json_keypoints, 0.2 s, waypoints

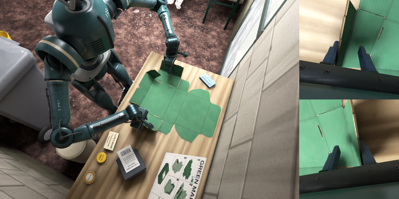R 424 -213 853, 14 16 -98, 1 -99 -16, 44. L 425 200 849, 13 -13 -98, 1 -99 14, 45. Base. Camera 586 -478 1783, -19 40 -90, 91 42 0
{"right": {"points": [407.3, -231.9, 969.7, 424.1, -180.9, 857.7, 424.5, -244.2, 847.3]}, "left": {"points": [409.0, 216.3, 966.7, 425.4, 168.2, 853.2, 424.4, 232.6, 844.4]}, "base": [0.0, 0.0, 0.000]}

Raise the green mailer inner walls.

{"right": {"points": [414.4, -197.3, 959.3, 425.0, -166.0, 839.6, 425.7, -229.7, 840.0]}, "left": {"points": [417.0, 181.6, 957.1, 426.5, 154.5, 836.4, 425.5, 216.7, 838.5]}, "base": [-0.1, 0.0, 0.000]}
